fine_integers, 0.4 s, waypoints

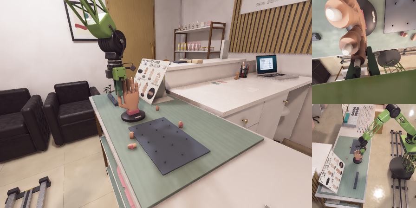R 825 269 147, 0 0 -100, -10 -99 0, 17. Base. Camera 525 -340 362, 61 70 -37, 74 -67 -3
82547,26925,14743,-31362,1587,-14,1692,0,0,0

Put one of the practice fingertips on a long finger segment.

82562,26925,14653,-31357,1587,-30,3304,4,6,3
